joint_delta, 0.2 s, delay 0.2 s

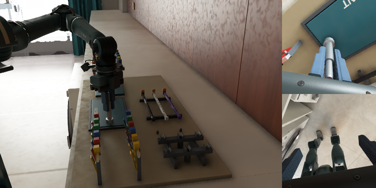R joints 112 39 -89 109 -69 98 -108, 395 -133 258, 0 0 -100, 0 -100 0, 110. L joints 59 105 -70 124 -89 78 -164, 282 451 88, 0 0 -100, 7 100 0, 15. Torso joints 491. Base. Camera 878 -189 481, -54 75 -37, 82 58 -2

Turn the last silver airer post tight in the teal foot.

L499499501499500500499515 B500500500
